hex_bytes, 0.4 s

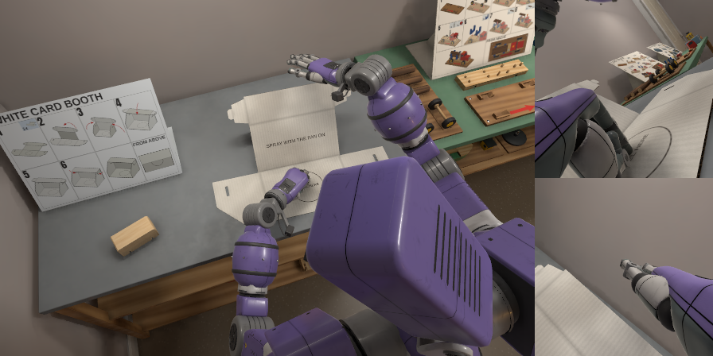R 104 740 694, -26 96 14, -53 -26 80, 28, tips 56 103 75, 27 140 100, 4 153 103, -18 143 100. L 102 950 518, 36 81 46, -50 58 -64, 0, tips 21 -44 80, 17 -52 126, 6 -43 75, -10 -40 66. Base. Camera 960, -1 87 49, 100 1 0

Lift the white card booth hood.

800800800800800800FFF6C958F8877973849348142956CF8602E370B800800800800800800FFF8008008008018117FD800800800800800800800800800
